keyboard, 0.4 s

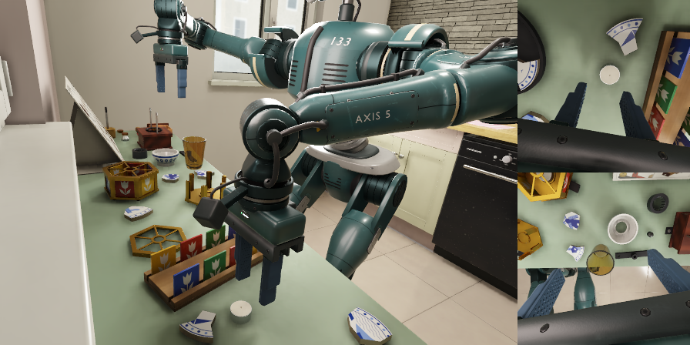R -239 106 909, 0 100 0, -67 0 74, 110. L 16 282 348, 0 100 0, -60 0 80, 45. Base. Camera 339, 3 34 94, 100 -8 0

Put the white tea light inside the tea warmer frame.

L> a16 f27 s7
